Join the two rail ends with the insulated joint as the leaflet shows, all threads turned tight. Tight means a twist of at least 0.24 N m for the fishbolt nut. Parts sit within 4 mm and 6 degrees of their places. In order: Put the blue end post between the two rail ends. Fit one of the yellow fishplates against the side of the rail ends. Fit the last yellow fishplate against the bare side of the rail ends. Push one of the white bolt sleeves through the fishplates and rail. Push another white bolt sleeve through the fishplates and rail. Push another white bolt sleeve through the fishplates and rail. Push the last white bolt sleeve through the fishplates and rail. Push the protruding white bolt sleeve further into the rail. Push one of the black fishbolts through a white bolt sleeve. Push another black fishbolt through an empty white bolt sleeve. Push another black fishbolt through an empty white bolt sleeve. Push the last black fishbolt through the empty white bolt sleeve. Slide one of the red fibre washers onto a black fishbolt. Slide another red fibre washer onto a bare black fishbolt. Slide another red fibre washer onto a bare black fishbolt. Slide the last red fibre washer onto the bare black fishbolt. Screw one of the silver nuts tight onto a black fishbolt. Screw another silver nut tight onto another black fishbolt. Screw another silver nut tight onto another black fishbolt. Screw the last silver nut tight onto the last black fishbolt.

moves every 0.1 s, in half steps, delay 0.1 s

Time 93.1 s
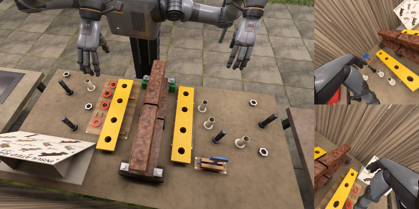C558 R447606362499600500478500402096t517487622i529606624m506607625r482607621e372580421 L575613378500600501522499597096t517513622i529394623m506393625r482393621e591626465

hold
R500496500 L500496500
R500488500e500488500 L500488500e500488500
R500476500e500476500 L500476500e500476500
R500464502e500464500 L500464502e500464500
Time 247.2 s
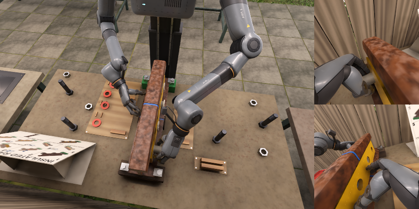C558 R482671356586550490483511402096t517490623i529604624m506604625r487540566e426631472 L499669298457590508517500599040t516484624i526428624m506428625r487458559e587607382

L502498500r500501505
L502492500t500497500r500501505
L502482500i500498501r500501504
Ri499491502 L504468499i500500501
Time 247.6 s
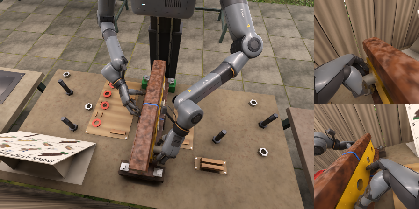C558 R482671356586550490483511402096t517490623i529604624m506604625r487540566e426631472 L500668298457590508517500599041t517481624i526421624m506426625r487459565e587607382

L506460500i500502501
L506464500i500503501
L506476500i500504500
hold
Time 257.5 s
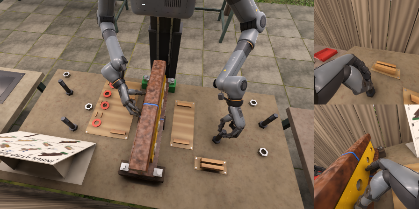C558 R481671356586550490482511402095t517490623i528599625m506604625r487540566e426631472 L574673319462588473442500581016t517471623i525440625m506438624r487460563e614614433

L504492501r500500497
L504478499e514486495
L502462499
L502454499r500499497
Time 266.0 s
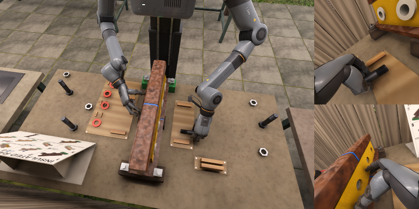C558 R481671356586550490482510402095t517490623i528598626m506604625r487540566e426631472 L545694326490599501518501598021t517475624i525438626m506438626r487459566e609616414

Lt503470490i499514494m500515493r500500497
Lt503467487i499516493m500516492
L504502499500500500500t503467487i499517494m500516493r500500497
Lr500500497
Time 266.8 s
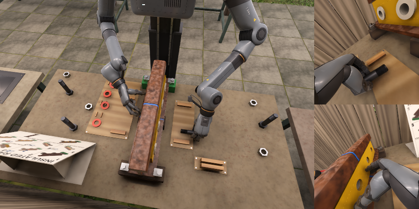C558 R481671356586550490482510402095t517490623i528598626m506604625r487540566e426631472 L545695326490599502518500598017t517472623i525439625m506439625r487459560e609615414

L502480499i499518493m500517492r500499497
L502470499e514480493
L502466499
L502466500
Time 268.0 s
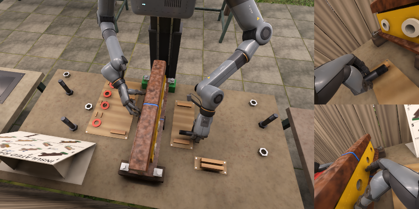C558 R481671356586550490482510402094t517490623i528597626m506604625r487540566e426631472 L539682317489599502517500599017t517472623i525439625m506439625r486457556e608612406

L445448418501498502500
L444448420
L448452427499498504500
L453462443e453488449
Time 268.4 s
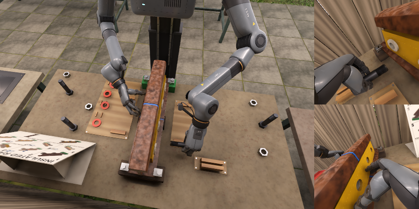C558 R481671356586550490482510402094t517490623i528597626m506604625r487540566e426631472 L528674302488599503516499599017t517472623i525439625m506439625r486457556e599611395

L458474462
L463490482500500502500
L472498495
L485500500
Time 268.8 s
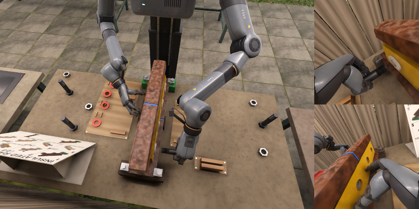C558 R481671356586550490482510402094t517490623i528597626m506604625r487540566e426631472 L518670295486599502516500599017t517472623i525439625m506439625r486457556e589610386

L498498501
hold
hold
hold
hold
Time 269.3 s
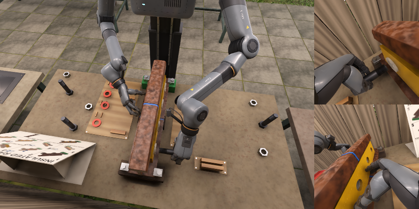C558 R481671356586550490482510402094t517490623i528597626m506604625r487540566e426631472 L517670295486599502516500599017t517472623i525439625m506439625r486457556e588611386

L506494501
hold
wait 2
L495496503500502500500
Ri499491501 L484496504500504498500
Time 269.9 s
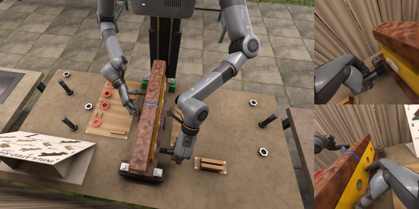C558 R481671356586550490482510402094t517490623i528597626m506604625r487540566e426631472 L517670295486599502516500599017t517472623i525439625m506439625r486457556e588611386

L478496505
L481496503
Ri499489502 L486496505
Ri499488502 L491496504
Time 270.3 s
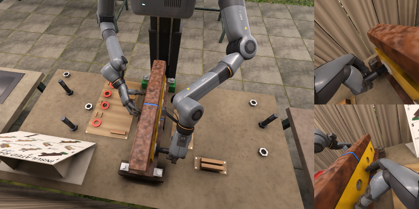C558 R481671356586550490482510402094t517490623i528597626m506604625r487540566e426631472 L512670296487599503518500598017t517472623i525439625m506439625r486457556e586611385

hold
Ri499490502
hold
hold
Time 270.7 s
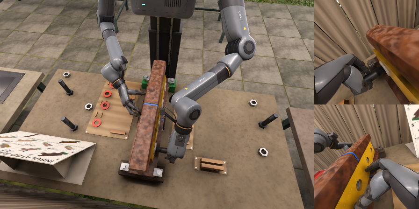C558 R481671356586550490482510402094t517490623i528597626m506604625r487540566e426631472 L511670296487599503518500598017t517472623i525439625m506439625r486457556e585611385

Ri499491501
Ri499492501 L502496500
L498498501
L491498504
L483496504
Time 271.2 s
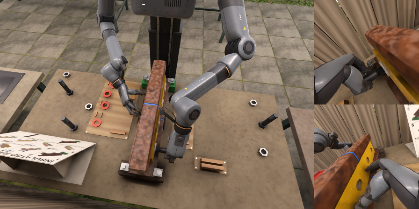C558 R481671356586550490482510402094t517490623i528597626m506604625r487540566e426631472 L510670297487599503518500598017t517472623i525439625m506439625r486457556e584612384

L478496505
L476496504
L478498505
Ri499491502 L481496503
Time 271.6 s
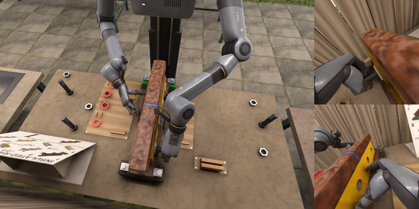C558 R481671356586550490482510402094t517490623i528598626m506604625r487540566e426631472 L505670297487599503518500598017t517472623i525439625m506439625r486457556e581612384

L487498503
hold
L502498500
Ri499492501
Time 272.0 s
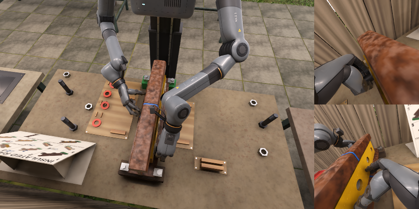C558 R481671356586550490482510402094t517490623i528597626m506604625r487540566e426631472 L502670298487599503518500598017t517472623i525439625m506439625r486457556e578613383

Ri499493501
Ri499494501 L504500501t502476492i499514495m500512494
Lt500492498i500505498m500504498
Lt500501500i500499500m500499500
Lt500501500i500499500m500499500
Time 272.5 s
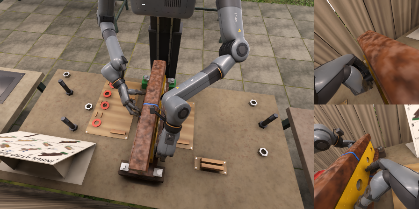C558 R481671356586550490482510402095t517490623i528598626m506604625r487540566e426631472 L502670298487599502518500598018t517473624i525438625m506439625r486457556e578613383

Lt500501500i500498500m500499500
Ri499494501 Lt500501500i500498500m500498500
Lt501504499i501493499m500493499r500501502
Lt501508500i501491500m500489499r500501505
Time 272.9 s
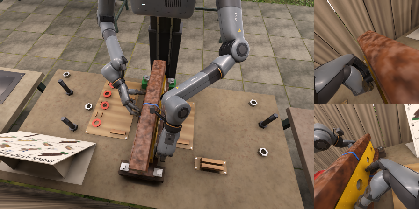C558 R481671356586550490482510402095t517490623i528598626m506604625r487540566e426631472 L502670298487599502518500598023t517475624i525436625m506436626r486457556e578613383

Lt500505500i501493500m500492499r500503506
Lt500501500m500497500r500502506
L504498499r500501505
Ri499493501 L506488500t500498500r500500504
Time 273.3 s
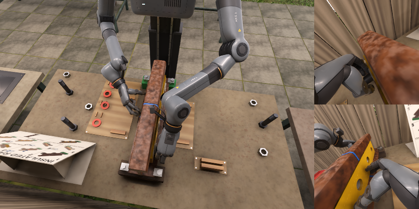C558 R481671356586550490482510402095t517490623i528599626m506604625r487540566e426631472 L502670298487599502518500598036t517480623i526428625m506427625r487460563e578613383

L509476498500500502500
Ri499492501 L511464499r500500502e520486495
L514460502501500504500
L526470503503500513500
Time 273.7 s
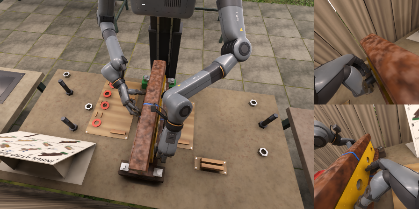C558 R481671356586550490482510402095t517490623i528599625m506604625r487540566e426631472 L503665298487599502518500598035t517479624i526428625m506428625r487460566e580611383

Ri499491502 L538486504505500522500
Ri499490502 L557498504506500533500
L571504506506498541500
Ri499489502 L579506508508498543500
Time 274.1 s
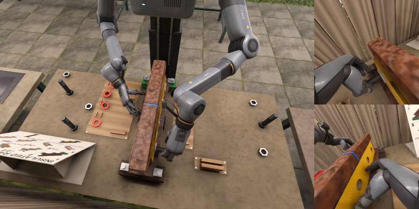C558 R481671356586550490482510402095t517490623i528598626m506604625r487540566e426631472 L509661299472596505517500598035t517479624i526428625m506428625r487460567e590611387

L574506509508498543500
L560508507505498536500
Ri499490502 L542516505504498526500
L522528503502500515500
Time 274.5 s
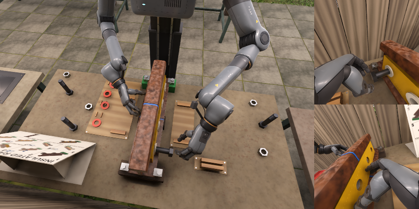C558 R481671356586550490482510402095t517490623i528598626m506604625r487540566e426631472 L523662300445583508516500599035t517479624i526428625m506428625r487460567e602610396

L506538501502500507500
L493538502
Ri499491501 L483530504
L474516504
